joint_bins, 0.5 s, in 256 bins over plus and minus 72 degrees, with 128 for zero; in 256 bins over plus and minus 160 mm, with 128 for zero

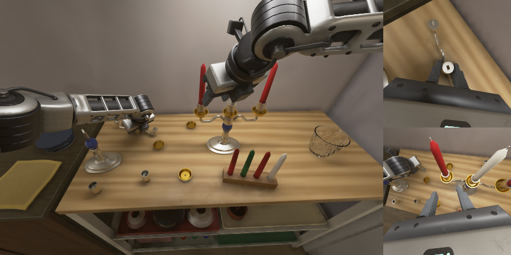R joints 119 42 -106 121 -99 65 63, 460 -96 264, 53 19 -83, 34 -94 0, 46. L joints 85 14 -117 59 -117 64 100, 632 188 20, 43 35 -83, 64 -77 0, 28. Torso joints 375. Base. Head -5 43. Camera 123 -7 480, 73 -6 -68, -8 -100 0

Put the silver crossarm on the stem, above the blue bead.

128 128 128 128 128 128 128 108 142 136 129 148 132 140 133 1 128 128 128 128 128 128
